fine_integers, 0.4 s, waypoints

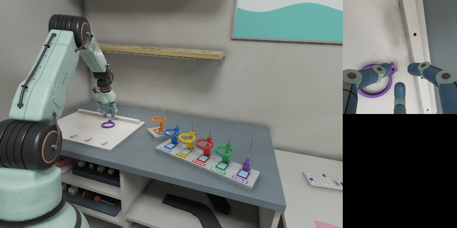R 581 187 62, 27 9 -96, 71 -70 14, 28, tips 0 -22 147, 19 11 147, -19 11 147. Base. Camera -365 -470 487, 89 28 -35, 31 -95 4
58066,18662,6228,28343,12169,4542,2831,0,-2233,14693,1903,1086,14657,-1924,1113,14716,0,0,0

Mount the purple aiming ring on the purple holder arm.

58212,18568,2521,27753,13148,4683,2834,0,-2237,14690,1908,1100,14653,-1930,1127,14712,-2,0,0
